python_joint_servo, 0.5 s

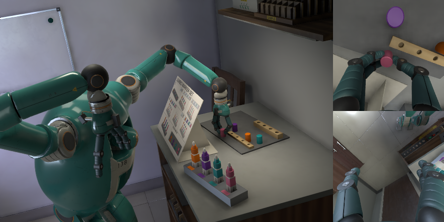R joints 30 125 19 119 135 -96 -47, 307 -314 346, 0 0 -100, 0 100 0, 126, tips 0 -75 146, 12 74 147, -12 74 147. L joints 83 103 -89 105 -82 62 -8, 395 486 38, -1 1 -100, 89 -46 -1, 14, tips 0 15 144, 12 -16 145, -12 -17 145. Torso joints 441. Base. Camera 861 -1082 832, -40 84 -37, 92 37 -14
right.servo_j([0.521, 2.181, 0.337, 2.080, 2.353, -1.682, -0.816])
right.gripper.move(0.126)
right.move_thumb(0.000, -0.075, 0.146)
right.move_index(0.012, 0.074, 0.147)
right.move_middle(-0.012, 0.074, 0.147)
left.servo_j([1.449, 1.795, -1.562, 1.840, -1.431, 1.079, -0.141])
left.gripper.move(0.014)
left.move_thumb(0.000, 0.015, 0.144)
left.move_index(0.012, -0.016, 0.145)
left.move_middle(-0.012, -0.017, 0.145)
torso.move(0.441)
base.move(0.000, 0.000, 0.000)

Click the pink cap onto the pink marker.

right.servo_j([0.520, 2.181, 0.336, 2.079, 2.352, -1.682, -0.817])
left.servo_j([1.618, 1.751, -1.602, 1.868, -1.416, 1.188, -0.056])
left.gripper.move(0.000)
left.move_thumb(0.000, -0.022, 0.117)
left.move_index(0.012, 0.017, 0.127)
left.move_middle(-0.012, 0.016, 0.127)
